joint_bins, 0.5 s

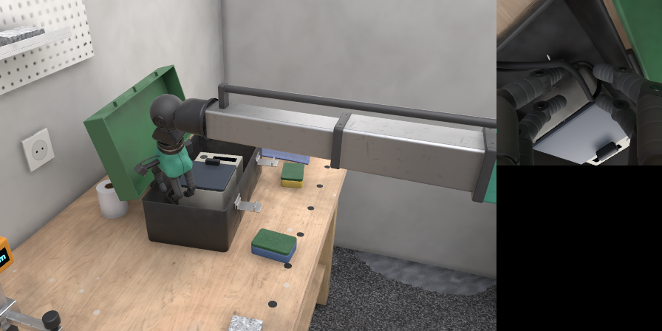R joints -87 207 231 -14 -80 27, 163 958 112, 24 17 -96, 45 85 26, 28, tips 18 -22 146, 18 22 146, -18 25 147, -18 -22 147. Torso joints 897. Camera -626 476 691, 82 30 -49, 34 -94 -1

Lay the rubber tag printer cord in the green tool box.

128 128 128 128 127 63 60 128 128 128 128 128 128 128 126 128 128 128 128 129
